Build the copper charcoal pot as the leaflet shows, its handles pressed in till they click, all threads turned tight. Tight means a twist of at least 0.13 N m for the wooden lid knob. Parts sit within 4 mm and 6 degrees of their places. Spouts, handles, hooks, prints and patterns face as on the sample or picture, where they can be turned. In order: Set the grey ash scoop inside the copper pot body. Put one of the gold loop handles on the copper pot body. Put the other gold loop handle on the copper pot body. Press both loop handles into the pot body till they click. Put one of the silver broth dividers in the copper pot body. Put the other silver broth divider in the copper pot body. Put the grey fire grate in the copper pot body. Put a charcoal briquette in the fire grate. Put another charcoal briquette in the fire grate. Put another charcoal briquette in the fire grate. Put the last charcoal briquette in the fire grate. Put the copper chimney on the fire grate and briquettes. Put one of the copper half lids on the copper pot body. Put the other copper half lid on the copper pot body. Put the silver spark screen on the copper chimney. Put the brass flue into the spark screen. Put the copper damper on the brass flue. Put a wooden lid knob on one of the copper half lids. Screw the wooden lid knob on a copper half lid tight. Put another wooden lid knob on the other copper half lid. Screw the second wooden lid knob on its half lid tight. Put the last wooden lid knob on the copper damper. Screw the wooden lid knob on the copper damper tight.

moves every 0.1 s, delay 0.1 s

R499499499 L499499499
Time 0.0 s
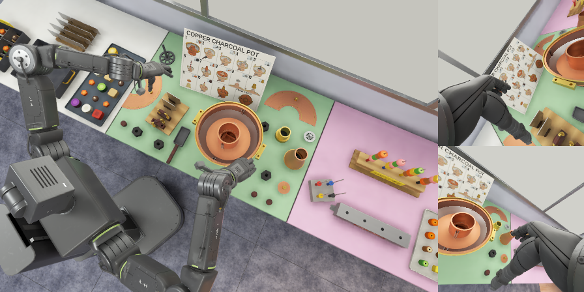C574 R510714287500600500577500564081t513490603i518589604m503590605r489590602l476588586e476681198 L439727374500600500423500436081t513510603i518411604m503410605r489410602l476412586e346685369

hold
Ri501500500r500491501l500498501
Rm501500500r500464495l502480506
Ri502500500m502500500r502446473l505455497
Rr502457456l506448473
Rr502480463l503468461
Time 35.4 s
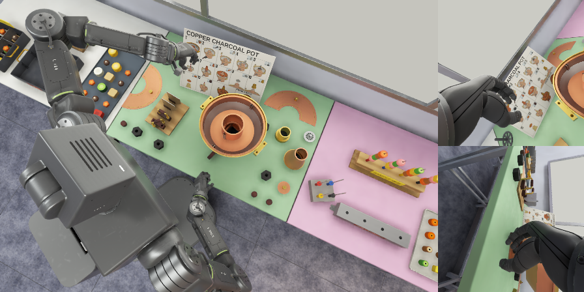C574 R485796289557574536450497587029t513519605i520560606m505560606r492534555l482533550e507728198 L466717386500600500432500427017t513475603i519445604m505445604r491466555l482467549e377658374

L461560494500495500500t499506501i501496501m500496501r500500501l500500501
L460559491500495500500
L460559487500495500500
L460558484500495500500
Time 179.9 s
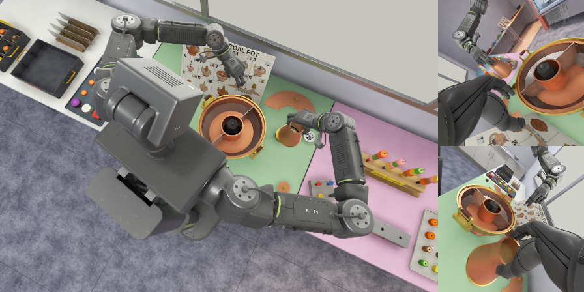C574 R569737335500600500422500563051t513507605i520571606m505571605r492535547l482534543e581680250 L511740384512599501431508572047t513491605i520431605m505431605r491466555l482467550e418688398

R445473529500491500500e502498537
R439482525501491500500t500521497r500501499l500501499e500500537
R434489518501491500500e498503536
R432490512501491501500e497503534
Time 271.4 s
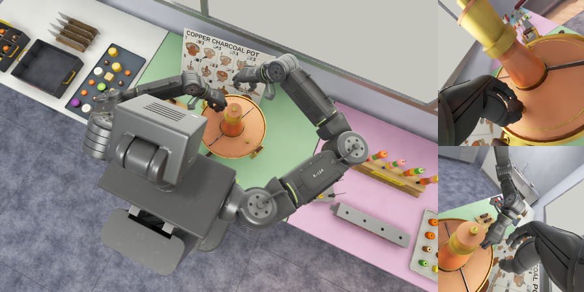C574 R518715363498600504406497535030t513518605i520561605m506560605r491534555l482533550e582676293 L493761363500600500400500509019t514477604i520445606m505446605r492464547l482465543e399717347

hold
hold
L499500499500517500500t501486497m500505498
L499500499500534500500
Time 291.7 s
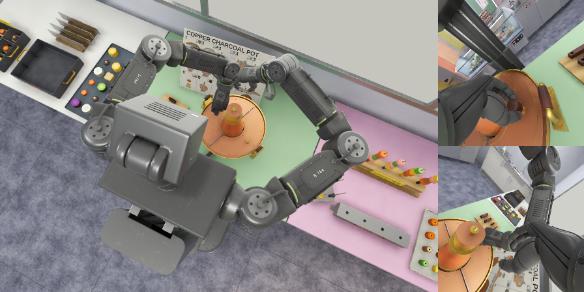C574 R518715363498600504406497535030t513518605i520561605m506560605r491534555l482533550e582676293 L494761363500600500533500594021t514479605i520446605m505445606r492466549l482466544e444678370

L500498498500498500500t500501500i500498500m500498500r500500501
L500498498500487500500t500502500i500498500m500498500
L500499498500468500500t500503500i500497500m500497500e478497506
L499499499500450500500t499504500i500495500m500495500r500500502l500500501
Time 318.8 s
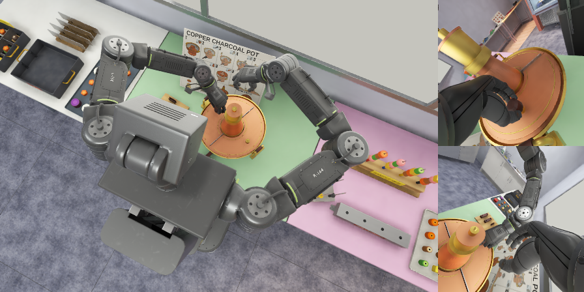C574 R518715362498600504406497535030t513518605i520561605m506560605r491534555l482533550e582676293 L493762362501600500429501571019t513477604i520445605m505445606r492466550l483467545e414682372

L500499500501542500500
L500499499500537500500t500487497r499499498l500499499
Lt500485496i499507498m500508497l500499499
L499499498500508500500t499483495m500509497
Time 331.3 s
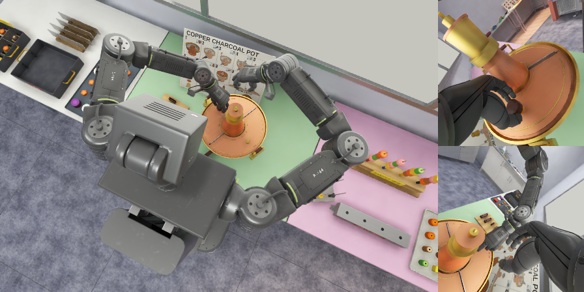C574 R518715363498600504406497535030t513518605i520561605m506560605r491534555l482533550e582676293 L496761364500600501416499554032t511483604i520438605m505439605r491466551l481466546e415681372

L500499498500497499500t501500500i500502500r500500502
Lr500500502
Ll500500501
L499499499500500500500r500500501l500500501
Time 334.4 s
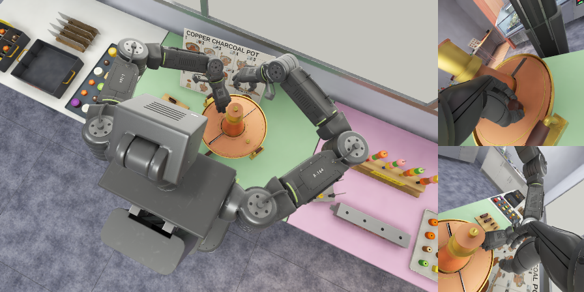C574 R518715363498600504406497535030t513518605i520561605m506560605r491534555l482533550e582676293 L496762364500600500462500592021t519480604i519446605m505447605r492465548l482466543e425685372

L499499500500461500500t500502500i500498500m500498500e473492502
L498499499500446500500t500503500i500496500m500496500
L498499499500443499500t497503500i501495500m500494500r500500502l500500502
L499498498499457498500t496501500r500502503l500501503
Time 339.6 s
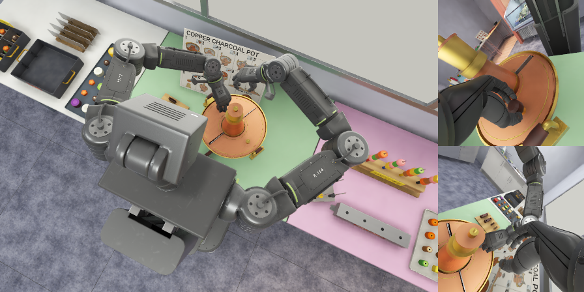C574 R518715363498600504406497535030t513518605i520561605m506560605r491534555l482533550e582676293 L496761365500600500451500587024t513481604i520445605m505445605r492466556l482467550e422685372

Lt500498500i499500500m501500500
Lt500492499i499501499m500502499r500500498l500500499
Lt500494499i500500499m500502499l500500498
L499500499i500502499r500500497
L498500497l500500498
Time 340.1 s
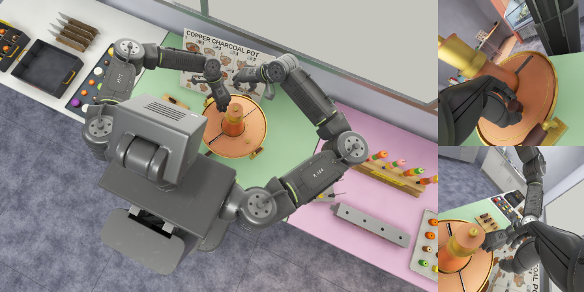C574 R518715363498600504406497535030t513518605i520561605m506560605r491534555l482533550e582676293 L496761365500600500451500587022t512479604i520445605m505444605r492466554l482467548e422685372

Lm500502500r500500498l500499498
L497499496r500499498
hold
hold
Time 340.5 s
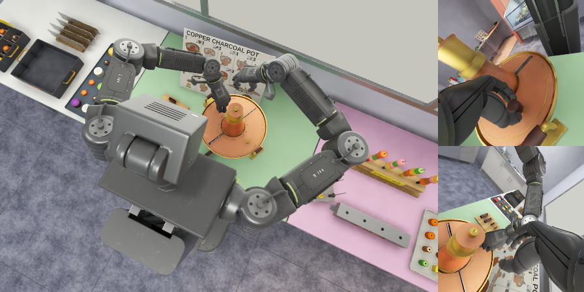C574 R518715363498600504406497535030t513518605i520561605m506560605r491534555l482533550e582676293 L496762364500600500451500587022t512480604i520445605m505444605r492466551l482466546e422685372

hold
hold
R500491497500500502500t500496500i500504500m500504500 Lt500498500i500501500
R500482495500500504500 Lt499500500i500501500m500501500
R500475493500500505500 L499498499t500501500i500499500m500499500
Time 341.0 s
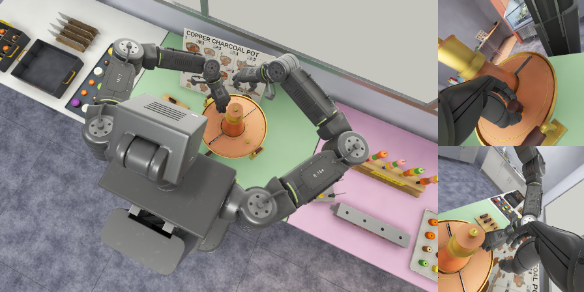C574 R518714362497600504406496535034t513516605i520563605m506562605r491534555l482533550e582676293 L495762364500600500451500587023t512480604i520445605m505444605r492465551l482466546e421685372

R500474492500499505500 L499498499501498500500t500502500i500498500m500498500
R500481494 L499496499500490500500t500502500i500497500m500497500e493495501
R500489497500500502500 L499494499500481500500t500503500i500497500m500497500e487491502
L499492499500471500500t500504500i500494500m500493500r500500502l500500501e480488502
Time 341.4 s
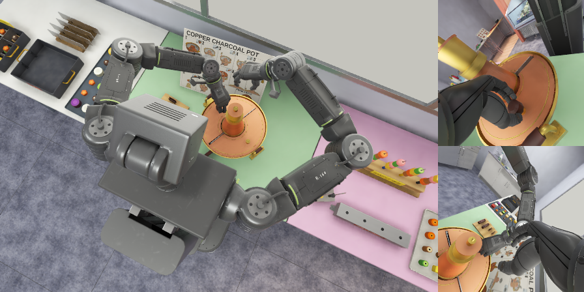C574 R518706360492600504406491534038t513514605i520565605m506564605r491534555l482533550e583674291 L495761364500600500444500583028t512482604i520442605m506441605r492465551l482466546e419684372

R499499499 L499490499500465500500i500494500e477485502
L499488499500462499500e478481502
L500487498500461499500t501501500r500500502l500500501e484475503
L500487498500461499500i500499500l500500501
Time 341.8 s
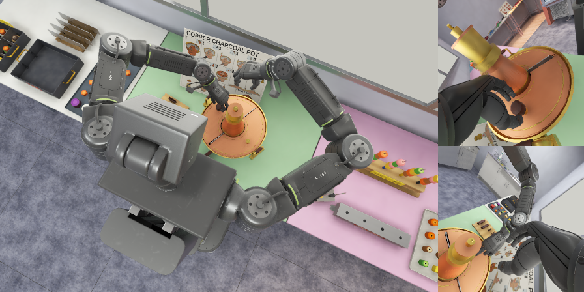C574 R518706360492600503407491535038t513514605i520565605m506564605r491534555l482533550e584674291 L495758364500600501418500558037t512485604i520437605m506436605r492465553l482466547e414680372

L501486499499464499500l500500501e495474503
L507480502498476498500r500501501l501501502e498481502
L515476507498490498500l500500501
L530479518499504497500l500500501
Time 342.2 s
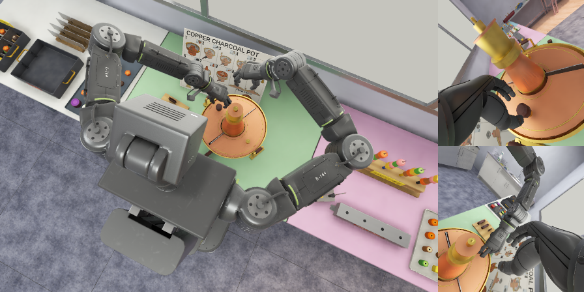C574 R518706360492600504407491535038t513514605i520565605m506564605r491534555l482533550e584674291 L497752365501600500403501525037t513485604i520436605m506435605r492466555l482467549e411670374

L544486527499514496500l500500501
L553488532498518495500
L555485533498519495500
L547483527498516495500
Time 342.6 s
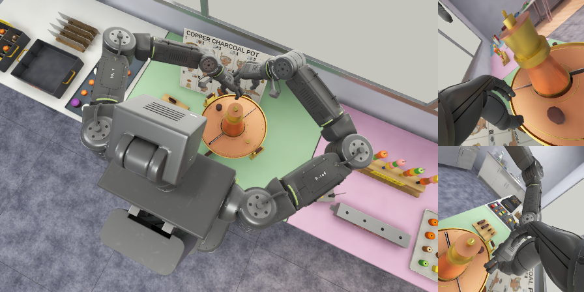C574 R518706361492600504407491535038t513514605i520565605m506564605r491534555l482533550e583674291 L510748374504600498408505538037t513485604i520436605m506435605r492467555l482467550e418675374

L537484520499512496500
L522489511
L510494505500503499500
hold
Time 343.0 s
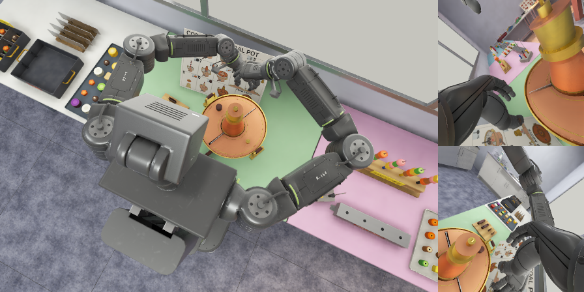C574 R519706360492600504407491535038t513514605i520565605m506564605r491534555l482533550e584674291 L522743381508600496414509550037t513485604i520436605m506435605r492467555l482467550e433681372

hold
hold
hold
B497501502
B488505508
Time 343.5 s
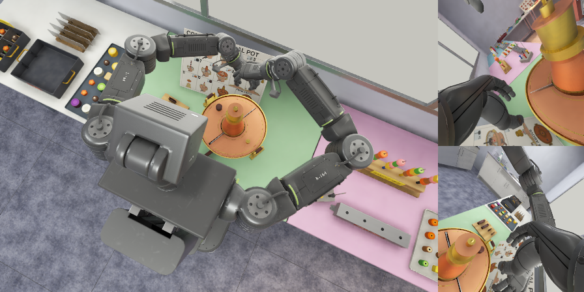C574 R518706360492600503407491535038t513514605i520565605m506564605r491534555l482533550e583674291 L522743381508600495414509550037t513485604i520436605m506435605r492467555l482467550e433681372

B475511517
B461516526
B450519534
B443522538
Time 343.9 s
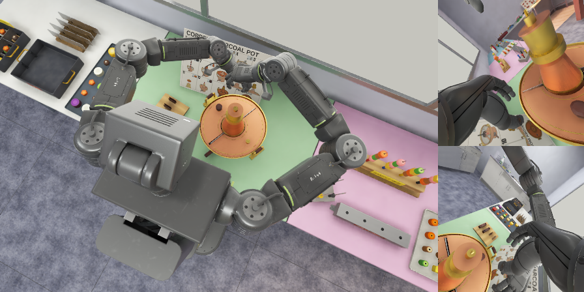C574 R509707357491600503405491531038t513514605i520565605m506564605r491534555l482533550e575674289 L512744378507600496412509546037t513485604i520436605m506435605r492467555l482467550e421681364

B441523540
B442523539
B446521537
B453518532
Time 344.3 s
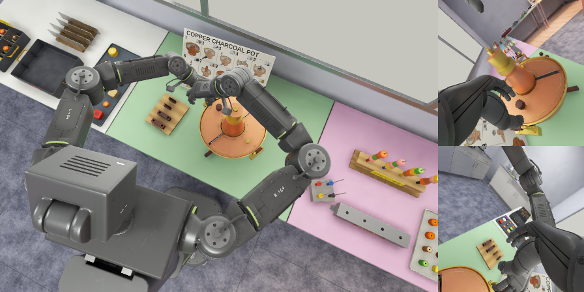C574 R474706340492600502402491519038t513514605i520565605m506564605r491534555l482533550e548674282 L474743361509600497407509535037t513485604i520436605m506435605r492467555l482467550e386681335

B464514525
B477509516
hold
hold
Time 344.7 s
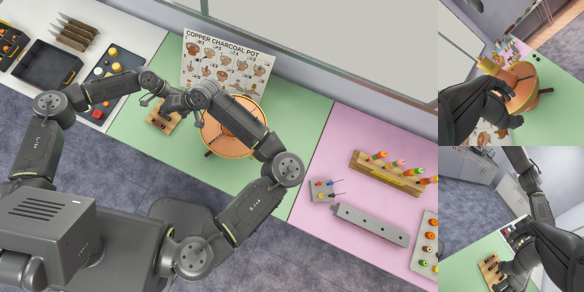C574 R458705331492600502401492512038t513514605i520565605m506564605r492534555l482533550e538674279 L457743352509600498405509529037t513485604i520436605m506435605r492467555l482467550e374681323

hold
hold
hold
hold
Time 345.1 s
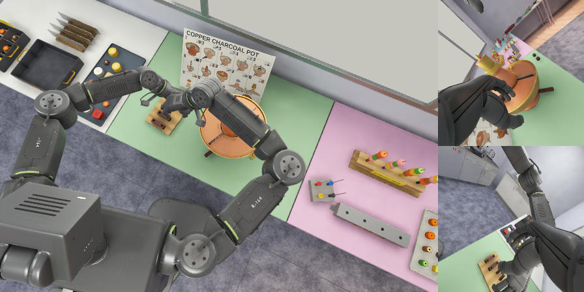C574 R460707333491600501401491513038t513514605i520565605m506564605r491534555l482533550e538674279 L459744354508600497405509529037t513485604i520436605m506435605r492467555l482467550e374681324

hold
hold
hold
hold
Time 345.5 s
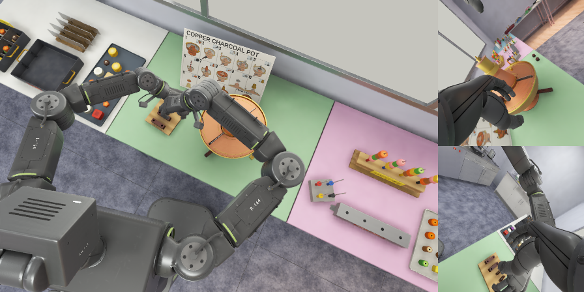C574 R459706331491600502401491512038t513514605i520565605m506564605r491534555l482533550e538674279 L458743352509600498405509529037t513485604i520436605m506435605r492467555l482467550e374681323

hold
hold
R500500497
R506505494
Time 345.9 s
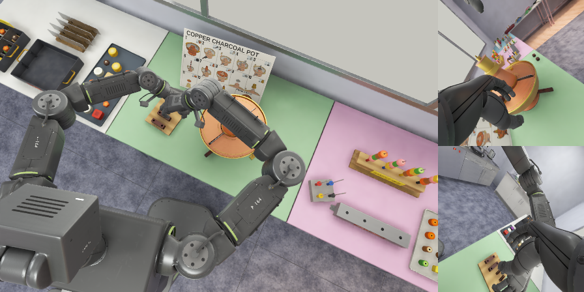C574 R459706332491600502401491512038t513514605i520565605m506564605r491534555l482533550e538674279 L459743353509600497405509529037t513485604i520436605m506435605r492467555l482467550e374681323

R514513490500501499500
R525524483500502499500
R533534476500503499500
R538541470500503499500
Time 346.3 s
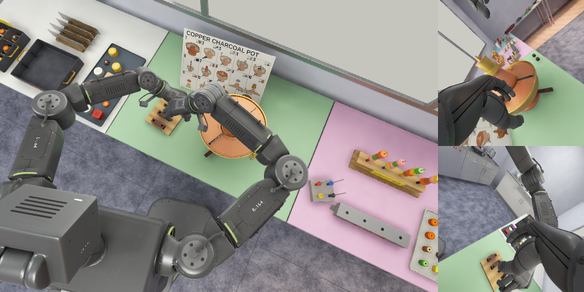C574 R464711329492600502401492514038t513514605i520565605m506564605r491534555l482533550e544677272 L458743353509600497405509529037t513485604i520436605m506435605r492467555l482467550e374681323

R540544467499503499500
R541545466499503498500
R541545467499504498500
R541545467500504498500e517502456
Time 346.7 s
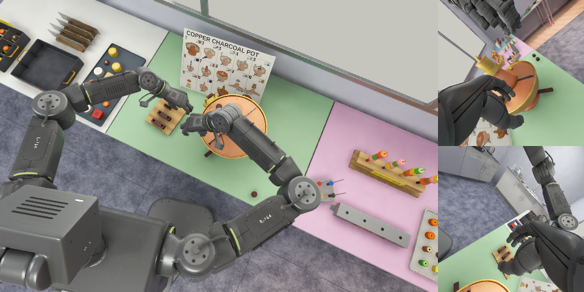C574 R478725318493600502402493517038t513514605i520565605m506564605r491534555l482533550e552681257 L459743353509600498405509529037t513485604i520436605m506435605r492467555l482467550e374681323

R541545467499504498500
R541545467499503498500
R540545467499503498500
R540545467500503498500
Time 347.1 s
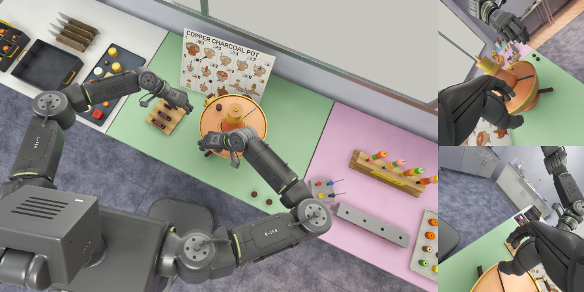C574 R492740308495600501403495522038t513514605i520565605m506564605r491534555l482533550e556681242 L459743353509600497405509529037t513485604i520436605m506435605r492467555l482467550e374681323

R541545467500504498500
R541545468500504498500
R541546468499504498500
R540546468499503498500
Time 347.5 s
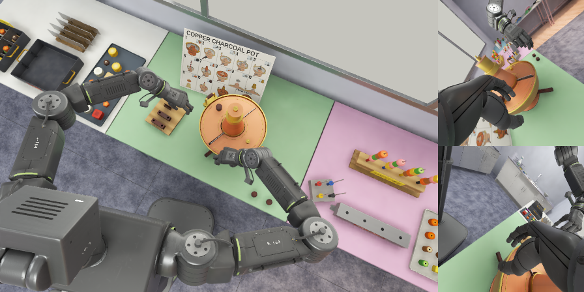C574 R504754299496600502403496525038t513514605i520565605m506564605r491534555l482533550e558681234 L459743353509600497405509529037t513485604i520436605m506435605r492467555l482467550e374681323

R540546467499503498500
R540546467500504498500
R541546468500504498500
R540546468500504498500
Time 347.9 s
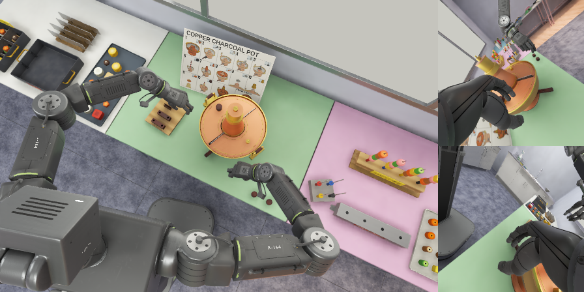C574 R518769289497600501404497529038t513514605i520565605m506564605r491534555l482533550e558681228 L459743353509600497405509529037t513485604i520436605m506435605r492467555l482467550e374681323

R538546470499503498500
R534544472499503498500
R528540477
R519533484500502499500e494517505
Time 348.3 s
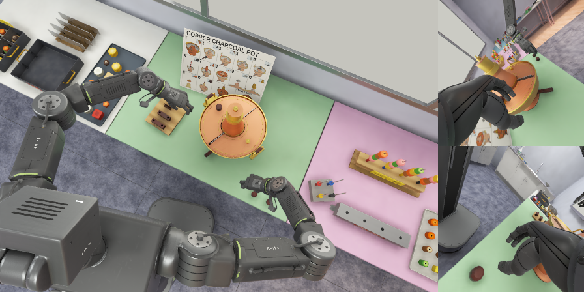C574 R532786278499600500406499533038t513514605i520565605m506564605r491534555l482533550e556687225 L459743353509600498405509529037t513485604i520436605m506435605r492467555l482467550e374681323

R511526490
R504516495
hold
R499502499500500499500
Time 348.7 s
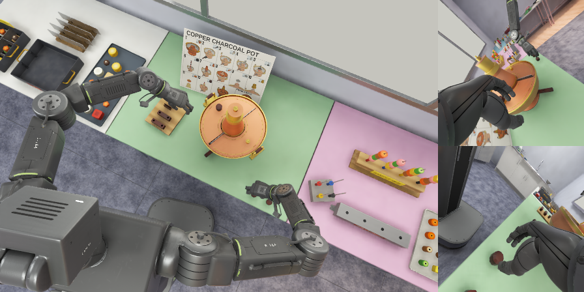C574 R536794275499600500406499535038t513514605i520565605m506564605r491534555l482533550e555691227 L459743353509600498405509529037t513485604i520436605m506435605r492467555l482467550e374681323

hold
hold
hold
hold
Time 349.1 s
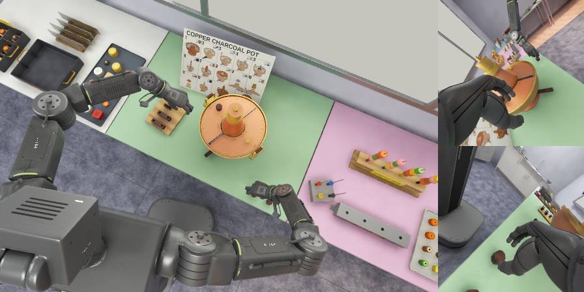C574 R536795275500600500406500535038t513514605i520565605m506564605r491534555l482533550e555691227 L459743353509600498405509529037t513485604i520436605m506435605r492467555l482467550e374681323

hold
R498499500
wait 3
R499504500
R500510500
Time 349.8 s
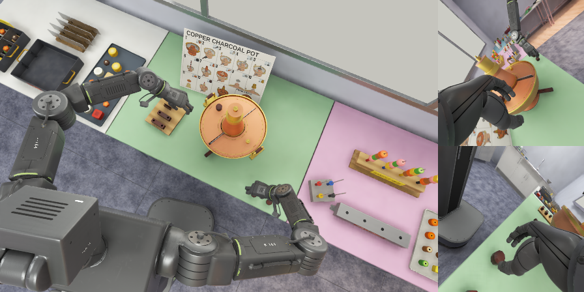C574 R536795275500600500406500535038t513514605i520565605m506564605r491534555l482533550e555691227 L459743353509600498405509529037t513485604i520436605m506435605r492467555l482467550e374681323

R500516500
R499518500
R499517499
R499515499
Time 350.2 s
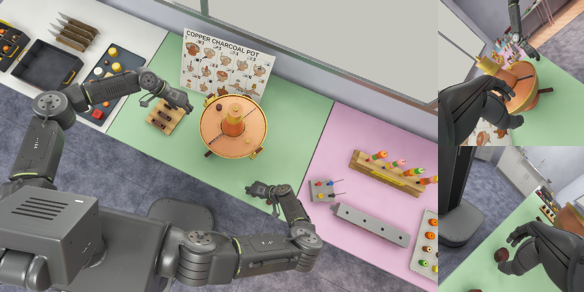C574 R536801275500600500406500535038t513514605i520565605m506564605r491534555l482533550e553696229 L459743353509600498405509529037t513485604i520436605m506435605r492467555l482467550e374681323

R499510499
hold
hold
hold
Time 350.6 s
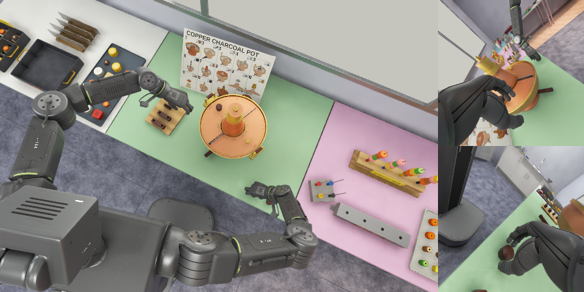C574 R536804275500600500406500535038t513514605i520565605m506564605r491534555l482533550e551699230 L459743353509600498405509529037t513485604i520436605m506435605r492467555l482467550e374681323

hold
Rt500506500i500495500m500496500
hold
Rt500506500i500495500m500496500
Rt500505500i500495500m500496500
Rt500504500i500495500m500496500
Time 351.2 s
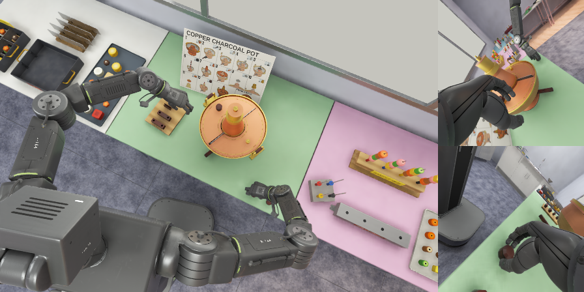C574 R536804275500600500406500535028t513519605i520560605m506561605r491534555l482533550e551698230 L459743353509600498405509529037t513485604i520436605m506435605r492467555l482467550e374681323

Rt500504500i500495500m500496500
Rt499500500i499500500m500495500
Rt500503499i499498499m500499500
Rt501509498i499496499m500498499r500500499l500500499
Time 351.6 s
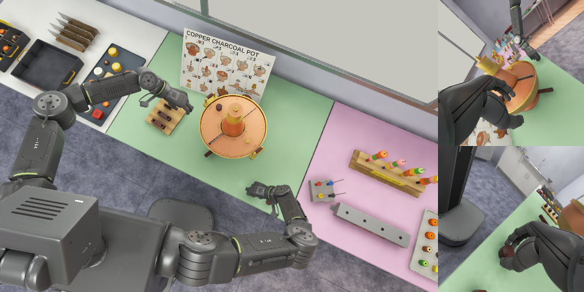C574 R536804275500600500406500535023t512521605i520557606m506556605r492534555l482533550e551698230 L459743353509600498405509529037t513485604i520436605m506435605r492467555l482467550e374681323

Rt501512497i499495499m500498499r500500497l501500498
R499494499m499497498
R499485499i499494498m499495498l501500498
R497471501i500493498r500500498l500500498
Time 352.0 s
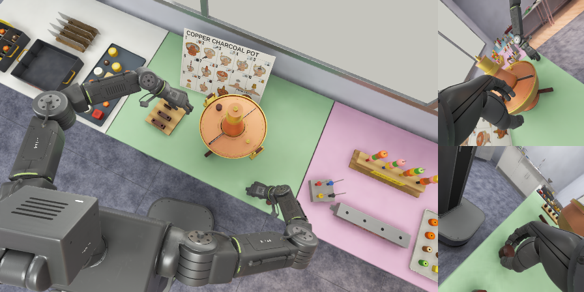C574 R536803275500600500406500535021t513523604i520557606m505557605r492534553l482533548e552697229 L459743353509600497405509529037t513485604i520436605m506435605r492467555l482467550e374681323

R493458504r500500498
R487448509t501510498r500500498l500500498
R480443514t501512497i499493499r500500498
R474441519t501513496i498492498m500495498r500500498l500501498
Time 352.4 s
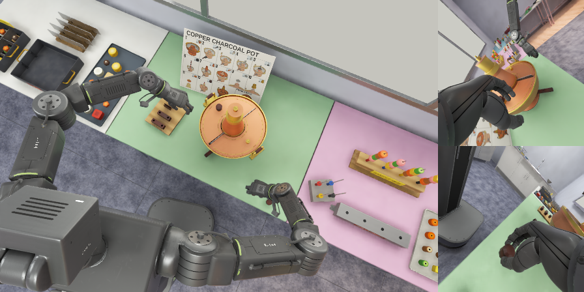C574 R535792276500600500406500535020t513523604i521556605m505556605r492534551l482533546e555689226 L459743353509600497405509529037t513485604i520436605m506435605r492467555l482467550e374681323

R471440522r500501498
R470441525r500501498l500501498
R470443529t502513497
R471450536e502492513
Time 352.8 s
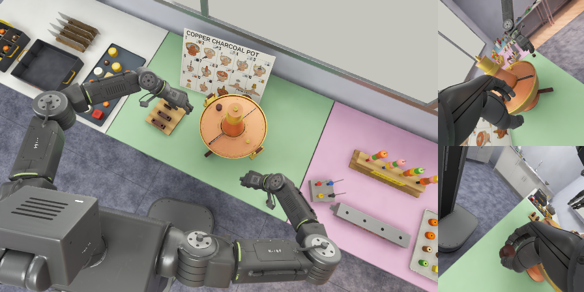C574 R526773283500600500406500535020t512523604i520556605m505556604r492534549l482534544e558679224 L459743353509600497405509529037t513485604i520436605m506435605r492467555l482467550e374681323

R474459545
R480470554r500501499l500501499
R491480561
R504485564
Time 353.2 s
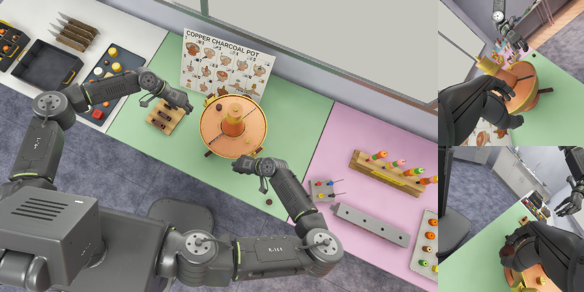C574 R518758297500600500406500535020t512523604i520556605m505556604r492535548l482535543e558678230 L459743352509600498405509529037t513485604i520436605m506435605r492467555l482467550e374681323

R515486562
R521488556
R523492548
R518501535
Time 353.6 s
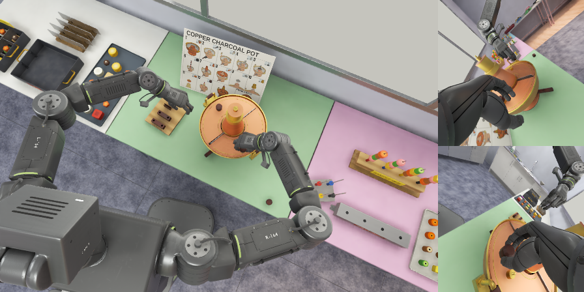C574 R522754320500600499406500535020t512523604i520556605m505556604r492535547l482535542e554685247 L459743353508600498405509529037t513485604i520436605m506435605r492467555l482467550e374681323

R512510521
R505513509e493506514
R502510502
hold
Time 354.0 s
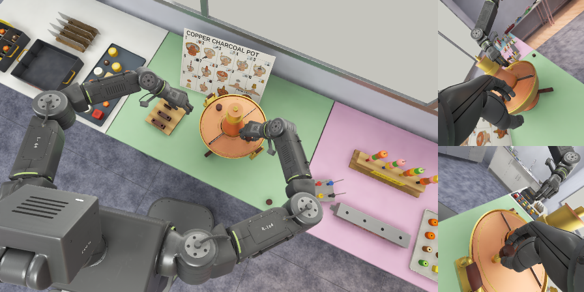C574 R526756327499600500406500535020t512523604i520556605m505556604r492535547l482535542e552687252 L459743353509600498405509529037t513485604i520436605m506435605r492467555l482467550e374681323

hold
hold
R499502497
R499505496500500499500
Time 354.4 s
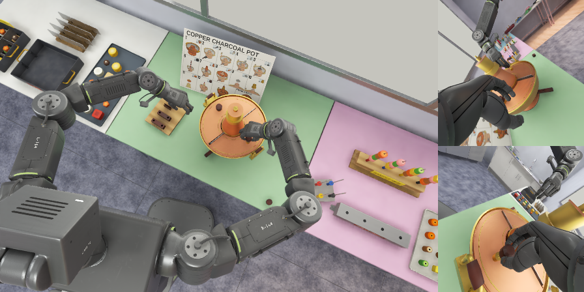C574 R526757327500600500406500535020t512523604i520556605m505556604r492535547l482535542e551687253 L459743353509600498405509529037t513485604i520436605m506435605r492467555l482467550e374681323

R500507496
R499507498
R499507499
R499507499
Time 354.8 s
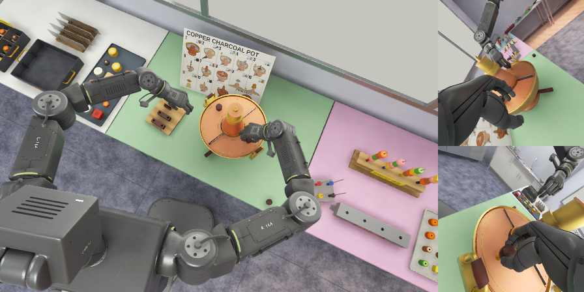C574 R527759327500600500406500535020t512523604i520556605m505556604r492535547l482535542e551688252 L459743353509600497405509529037t513485604i520436605m506435605r492467555l482467550e374681323

R499505499
hold
Rt502512497m501496499r500501500
Rt502510497i499493498m501497499
Rt502512496m500496499
Rt502513496i499492498
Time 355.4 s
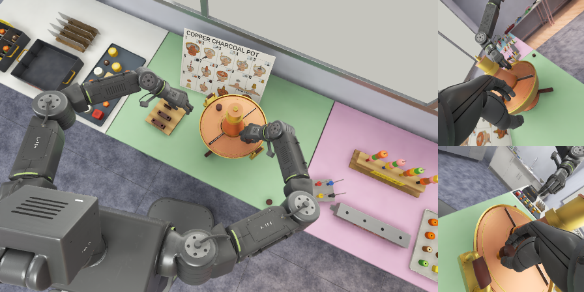C574 R527761327500600500406500535020t512523604i520556605m505556604r492536547l482535542e551689253 L459743353509600497405509529037t513485604i520436605m506435605r492467555l482467550e374681323

R499500498500510500500
R499500498500529500500
R499500498500546499500
R499500498501554499500
R499500498501556500500
